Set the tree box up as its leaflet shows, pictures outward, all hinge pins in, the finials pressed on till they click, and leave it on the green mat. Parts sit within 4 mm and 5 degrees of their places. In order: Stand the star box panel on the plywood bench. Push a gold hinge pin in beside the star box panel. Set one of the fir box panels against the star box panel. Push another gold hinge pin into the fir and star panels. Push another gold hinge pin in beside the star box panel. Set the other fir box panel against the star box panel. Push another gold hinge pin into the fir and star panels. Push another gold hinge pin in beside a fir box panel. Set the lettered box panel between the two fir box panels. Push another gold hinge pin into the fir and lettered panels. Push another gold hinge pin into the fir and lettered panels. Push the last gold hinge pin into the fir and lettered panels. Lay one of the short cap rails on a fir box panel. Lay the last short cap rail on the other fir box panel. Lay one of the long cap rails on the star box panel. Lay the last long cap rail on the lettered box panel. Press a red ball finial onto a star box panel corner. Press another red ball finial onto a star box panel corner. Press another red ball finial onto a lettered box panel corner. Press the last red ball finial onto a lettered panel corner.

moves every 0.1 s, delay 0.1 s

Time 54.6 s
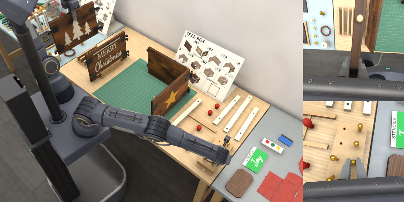C550 R582816419522587544590500456013e500727402 L386725588500600500571500429015e335665529

L523486449500528499500
L526493452499530499500
L527497454499531500500
L527498456500531500500
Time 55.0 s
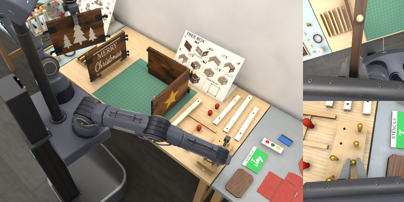C550 R582816419522587544590500456013e500727403 L396719566500600500539500408015e329666526

R499497500 L526498456500531500500
R498488500 L526498456500530499500
R498478500 L525499457499530500500
R499471500 L526499457499530500500
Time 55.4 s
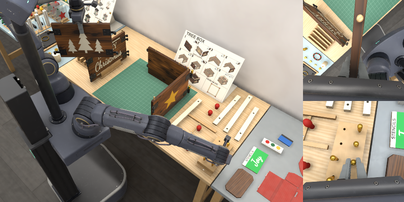C550 R582814419522587544590500456013e500726402 L407719548500600500494500400015e331666530

R497467501 L528500457500530499500
R488462506500497500500 L531507456500529499500
R477459512500494500500 L535515455500527500500
R463465520501491500500 L536526462499519500500
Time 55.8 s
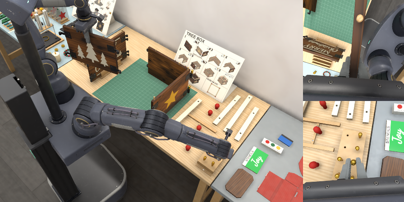C550 R580801420522587545590500457013e497716403 L420720528500600500451500413015e341665536

R452471526501489500500 L538536469499513500500
R446475528500488500500 L537544476500507500500
R446475529500487500500 L537548481
R446475529500487501500 L536550483
